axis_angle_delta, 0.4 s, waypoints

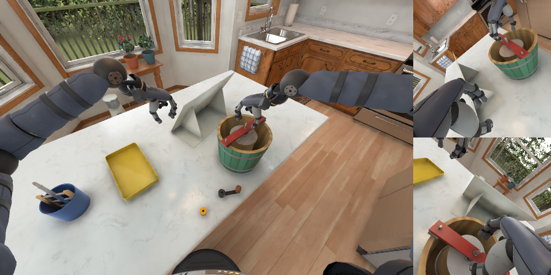R 571 -176 261, 0 0 -100, 77 64 0, 51, tips 15 14 124, 24 80 125, 7 80 125, -10 41 66, -22 40 60. L 569 134 293, 0 0 -100, -64 77 0, 34, tips 15 -23 124, 23 -71 126, 6 -71 126, -10 -40 67, -22 -39 60. Base. Head -2 48. Camera 129 -3 663, 67 -2 -74, -4 -100 0

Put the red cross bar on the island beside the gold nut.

right position: 1.3 -0.9 -0.1; rotation: -0.05 0.01 -1.00 3.0; gripper: 5.1; thumb: 0.0 0.0 0.0; index: 0.0 0.0 0.0; middle: 0.0 -0.1 0.0; ring: 0.0 0.0 0.0; little: 0.0 0.0 0.0
left position: 0.0 0.0 0.0; gripper: 3.4; thumb: 0.0 0.0 0.0; index: 0.0 0.0 0.0; middle: 0.0 -0.1 0.0; ring: 0.0 0.0 0.0; little: 0.1 0.0 -0.1
base: 0.0 0.0 0.0
